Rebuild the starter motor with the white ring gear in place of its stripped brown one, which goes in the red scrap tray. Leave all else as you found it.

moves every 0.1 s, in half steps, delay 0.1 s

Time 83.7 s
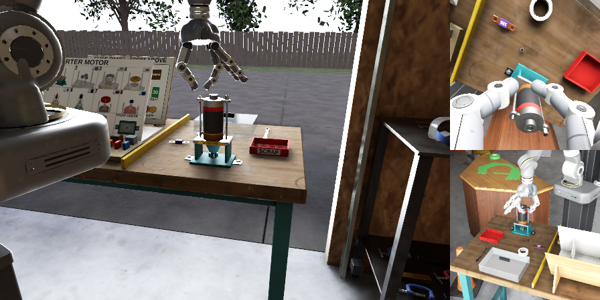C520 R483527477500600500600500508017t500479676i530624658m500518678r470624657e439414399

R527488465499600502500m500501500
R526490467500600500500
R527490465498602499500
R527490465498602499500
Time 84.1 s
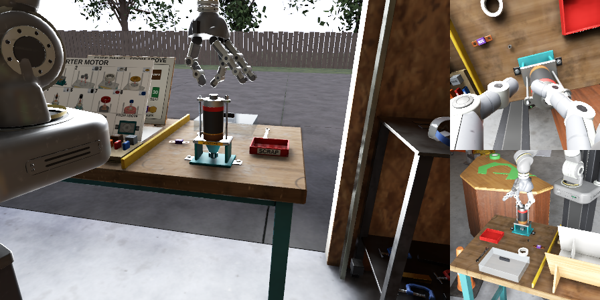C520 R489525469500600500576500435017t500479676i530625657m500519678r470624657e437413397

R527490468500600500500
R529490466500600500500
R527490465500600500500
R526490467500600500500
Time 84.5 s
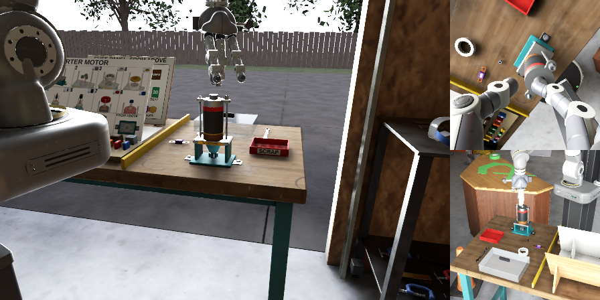C520 R495522461500600501499501400017t500479676i530625657m500519678r470624657e436412394

R526492467500600500500
R526498467497598500500
R520520475497576500500
R514544485500548500500
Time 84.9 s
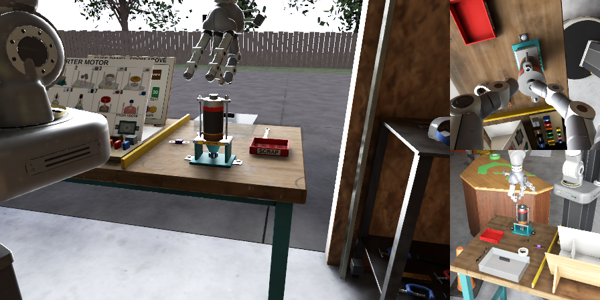C520 R500523455500600500442500418017t500479676i530625657m500519678r470624657e435412394

R509546492500524500500e515504509
R502532497
R500516497
hold
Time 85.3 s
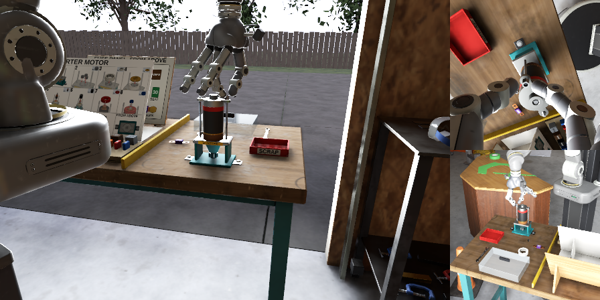C520 R501531454499600500434500425017t500479676i530625657m500519678r470624657e438413396

hold
hold
R500500500t500503500m500497500
Rt500504500m500495500
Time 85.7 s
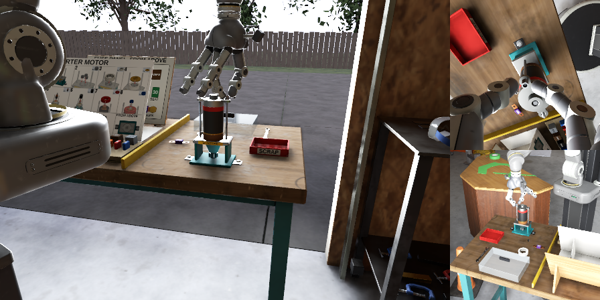C520 R501531454500600500434500425017t500479676i530625657m500519678r470624657e438413396

Rt500504500
Rt500504500m500495500
Rt500502500m500497499
Rt500505498i500497503m500491496r500496503
Rt500508496i500493506m500485493r500493506
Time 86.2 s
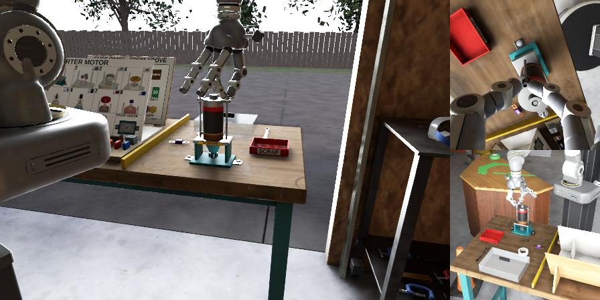C520 R501531454500600500434500425006t500484675i530624657m500514678r470623658e438413396

Ri500493506r500492506
R502500501500496500500t500509496i500492506m500485493r500492506
R502500501500462500500t500509496i500492506m500483492r500492506
R503500500501424498500i500492506m500482492r500492505
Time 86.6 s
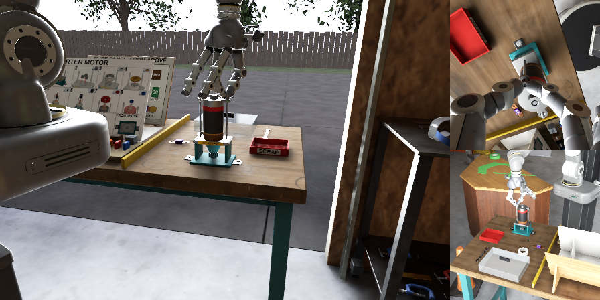C520 R501531454499600500443500417003t500486674i530615665m500512677r470614665e438413395

R503500500501406498500t500507498i500492505m500485494r500492505
R503500500500402500500t500503500i500494504m500491497r500492505
R502504501500402500500t500498501i500498501m500499500r500496503
R502506501500402500500t500500501m500498500r500501500
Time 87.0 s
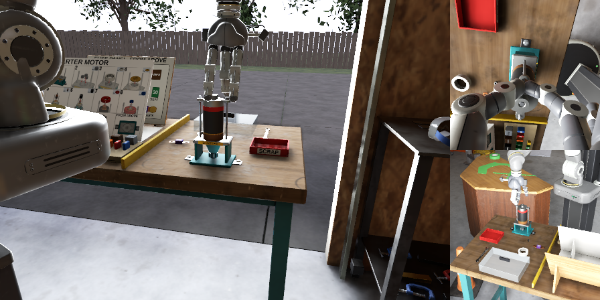C520 R501530454500600500513500401000t500488674i530607670m500508675r470605671e439412394

R502506501500402500500i500501499m500498500r500503498
R500506503499402502500t500501500i500502498r500504497
R499508502499402502500i500502498r500504498
R498506499500402500500
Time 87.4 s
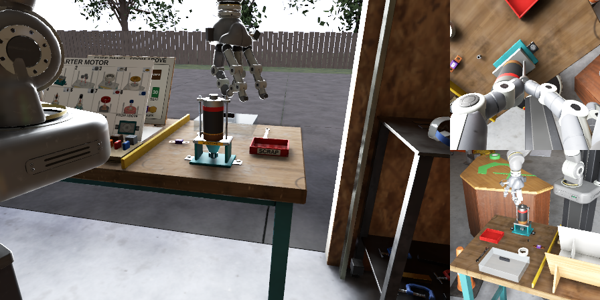C520 R501530454500600500571500429000t500487674i530608669m500509676r470608669e441413393

R498506499500402500500i500501500r500500501
R498506499499402502500i500499501r500499500
R500506500499402502500i500498502r500502499
R501506498500402500500i500497502r500504497
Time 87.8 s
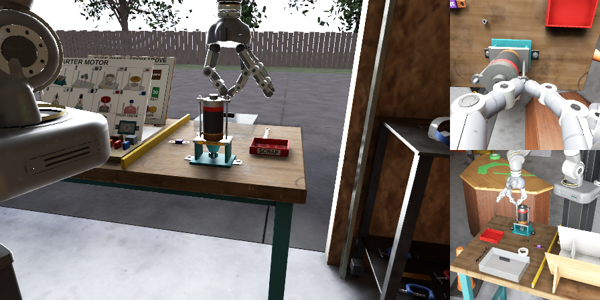C520 R501530454500600500600500506000t500487674i530609669m500509676r470608670e442413392

R500506497500402500500r500506496
R500506497500402500500i500498501
R501508498500402500500i500498501
R501506498498402499500
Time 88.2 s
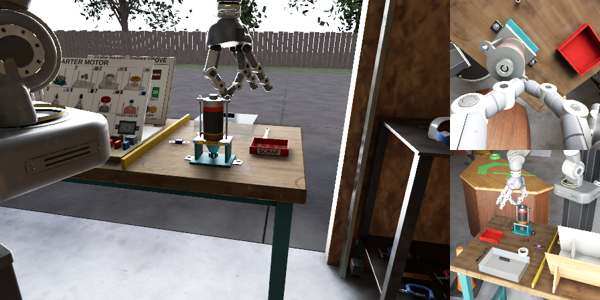C520 R501530454500600501575499566000t500487674i530606670m500509676r470614666e443412390

R501506498497402500500
R501508498499402502500i500499500r500499500
R501508498500402500500
R500506500500404500500r500499501e513502490
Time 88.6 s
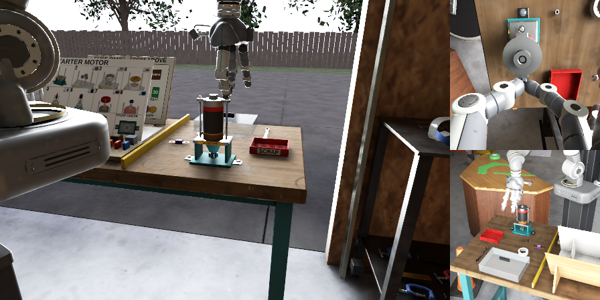C520 R501530454500600500501500600000t500487674i530604671m500509676r470612667e444413389

R498506499500404500500r500495503
R500506497500402500500
R498506499499402502500r500500499
R498506499499402502500
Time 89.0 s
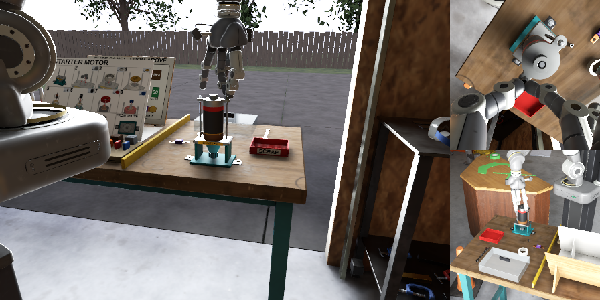C520 R501530454500600501440500580000t500487674i530605671m500509676r470605672e446413387

R500506497500402500500
R498506496498402499500
R499506494498418499500i500501500m500498500r500504497
R501504496499456502500t500501500i500501500m500499500r500501500
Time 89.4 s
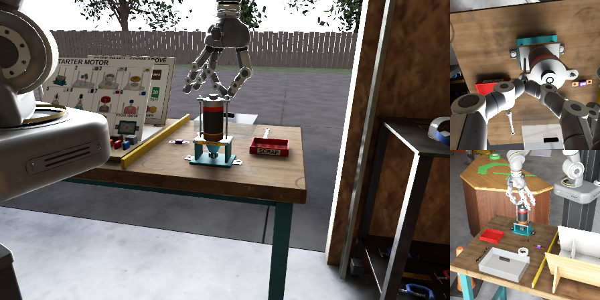C520 R500530454500600500401500513000t500487674i530605671m500509676r470607671e447413386

R502502497499504502500t500499500i500499500m500501500r500499500
R501502498500554500500t500497500i500499500m500503500
R501502498500588500500t500495500m500504500r500498501
R500502500500598500500r500498502
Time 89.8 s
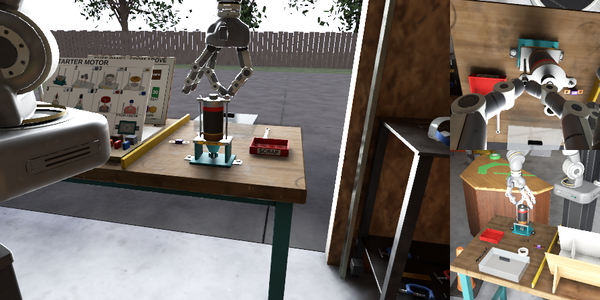C520 R501530454500600500406500534002t500486674i530604671m500511676r470605671e447413387

R502502501500598500500i500501499m500503500r500499501
R500500500500598500500r500499501
R500498500500598500500t500498501i500507496m500502501r500509494
R500500500500598500500t500498501i500513492m500503501r500512492
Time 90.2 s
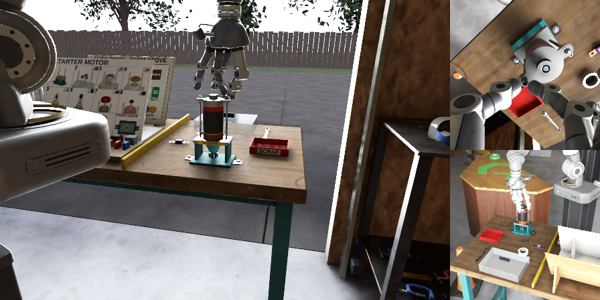C520 R501530454500600500465500594009t500482674i530607669m500515676r470607671e445413388

R500500500500598500500t500497501i500514491m500503501r500512491
R500500500500598500500i500512492m500503501r500506495
R500500500500598500500i500507494r500505496
R500500500500598500500i500504497r500505496
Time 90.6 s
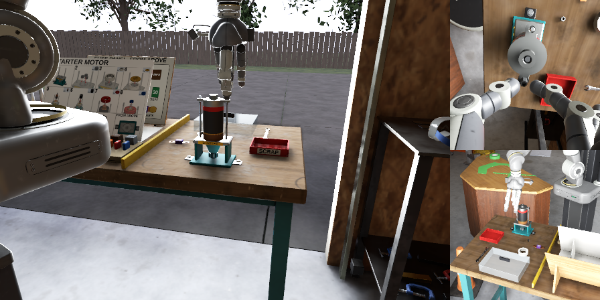C520 R501530454500600500530500595014t500480675i530622659m500518677r470614666e444413390

R501500498500598500500i500503497
R501500498500596500500i500503497r500505496
R500500500500596500500i500504496r500505496
R500500500500598500500i500504496r500505496
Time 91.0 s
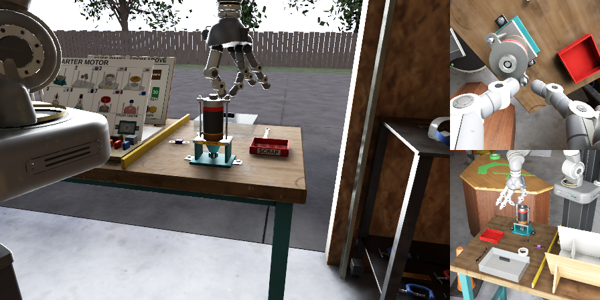C520 R501530454500600500587500549015t500480675i530621660m500518678r470619662e442413391

R500500500500598500500r500505495
R500500500500598500500
R498500499500598500500t500499501r500504496
R498500499500598500500t500498501r500503497e498498499
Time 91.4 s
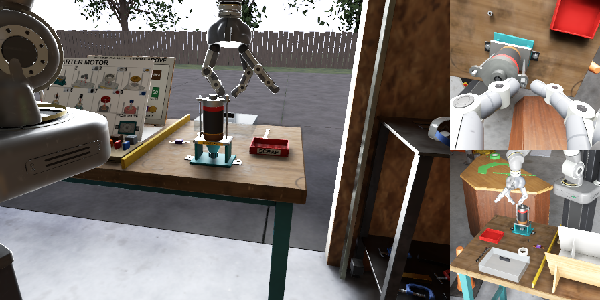C520 R501530454500600500597500475015t500480675i530621660m500518678r470620661e441413393

R500500500501598498500r500503497
R500502500501598498500
R497502500500598500500r500503497
R498500499500596500500r500503497
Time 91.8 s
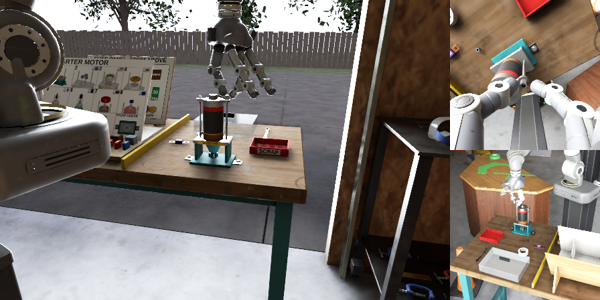C520 R501530454500600500545500411016t500479676i530621660m500518678r470618662e440412393

R500500500500596500500r500503497
R500500500500598500500t500504500i500504497m500497501r500507494
R500502500500598500500t500505500m500496501
R498504499500596500500t500505500m500495500
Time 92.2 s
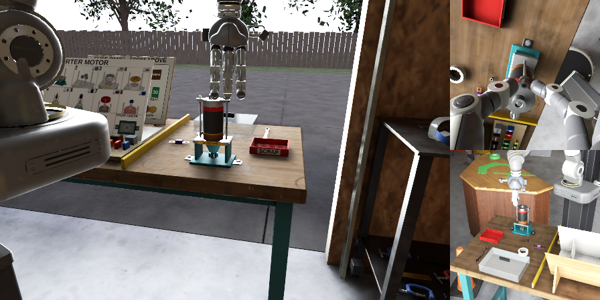C520 R501530454500600500480500402014t500480676i530623659m500517678r470620662e439412394

R498504499500568500500t500502500m500497499
R500502500500528500500t500505498i500497502m500492497r500499500
Rt500508497i500493506m500487495r500494505
Rt500508497i500493506m500487495r500491508
